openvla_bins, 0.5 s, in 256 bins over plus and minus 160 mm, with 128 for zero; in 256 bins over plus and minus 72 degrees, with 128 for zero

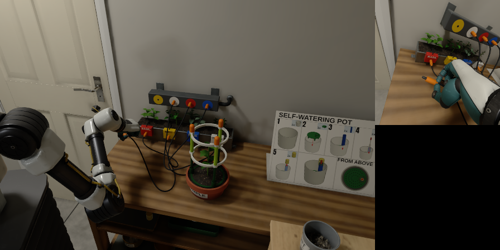R -265 57 1192, -12 70 70, 64 -48 59, 0, tips 17 36 106, 19 53 108, 6 45 63, -10 43 56, -22 42 51. Base. Camera 823, 0 -84 -54

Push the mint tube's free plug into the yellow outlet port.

170 76 142 130 172 152 0 128 129 128 128 126 127 128 128 128 128 128 128 128 128 128 128 128 128
